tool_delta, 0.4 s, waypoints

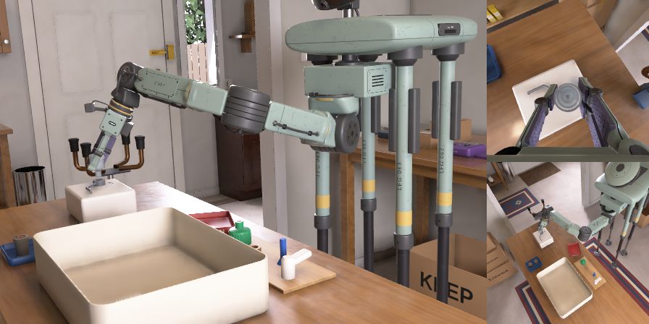R -403 290 1468, -49 87 -4, -8 1 100, 36. Base. Camera 426, -1 20 98, 100 5 0

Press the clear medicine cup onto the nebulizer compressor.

R489500518500500500492 B500500500
